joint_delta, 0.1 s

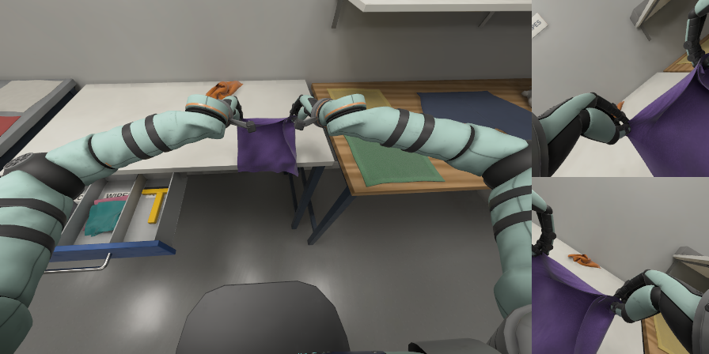R joints 74 61 -61 112 47 -65 104, 608 -115 973, 35 31 -88, 93 1 37, 0, tips 14 37 102, 18 48 105, 3 46 103. L joints 75 44 -57 107 50 -90 107, 608 50 972, 37 -17 -91, -93 -1 -37, 0, tips 15 -38 102, 19 -49 106, 3 -46 103. Torso joints 202. Base. Head -3 45. Camera 165 -5 1311, 57 -4 -82, -5 -100 1

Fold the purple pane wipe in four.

R504477491436497542458500t501510496i499490496m500499500 L512491483438483561467500t499491496i497512496m500502499 T499 B500500500
